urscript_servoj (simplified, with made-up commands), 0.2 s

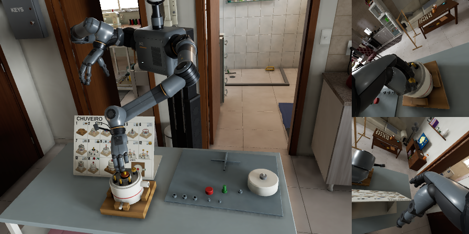R joints 92 47 -59 104 -112 94 -108, 505 24 1291, 0 0 -100, 100 0 0, 96, tips 17 -13 122, 29 106 123, 6 107 125, -18 107 121. L joints 65 59 -87 89 46 -74 114, 660 313 1000, 0 -1 -100, -58 -81 1, 17, tips 18 -31 124, 25 -64 124, 6 -64 125, -14 -43 56. Torso joints 806. Camera 1138 1142 1717, -63 -61 -48, -66 74 -8
right: servoj([1.6103, 0.8289, -1.0265, 1.8086, -1.9479, 1.6464, -1.8790])
right: rq_move(0)
right: set_thumb([0.017, -0.013, 0.122])
right: set_index([0.029, 0.106, 0.123])
right: set_middle([0.006, 0.107, 0.125])
right: set_ring([-0.018, 0.107, 0.121])
left: servoj([1.1285, 1.0269, -1.5137, 1.5563, 0.7968, -1.2911, 1.9847])
left: rq_move(210)
left: set_thumb([0.018, -0.031, 0.124])
left: set_index([0.025, -0.064, 0.124])
left: set_middle([0.006, -0.064, 0.125])
left: set_ring([-0.014, -0.043, 0.056])
set_torso([0.806])

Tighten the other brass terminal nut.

left: servoj([1.1592, 0.8391, -1.4580, 1.3191, 0.9624, -1.5717, 2.2674])
left: rq_move(211)
left: set_index([0.025, -0.063, 0.124])
left: set_ring([-0.013, -0.043, 0.056])
